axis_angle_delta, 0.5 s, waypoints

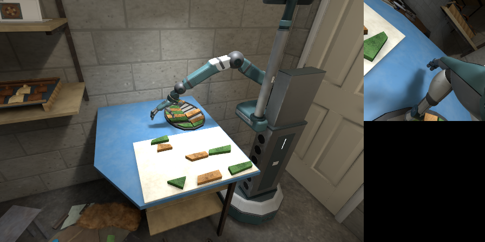R 215 691 64, 3 -1 -100, 20 98 -1, 96, tips 15 -24 116, 21 118 117, 4 119 118. Base. Camera -792 917 711, 79 -28 -54, -32 -95 2

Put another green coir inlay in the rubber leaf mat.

position: -15.0 5.7 -0.9; rotation: 0.03 -0.09 1.00 14.0; thumb: 0.0 -0.1 0.0; index: 0.0 -0.1 0.0; middle: 0.0 0.0 0.0
base: 0.0 0.0 0.0
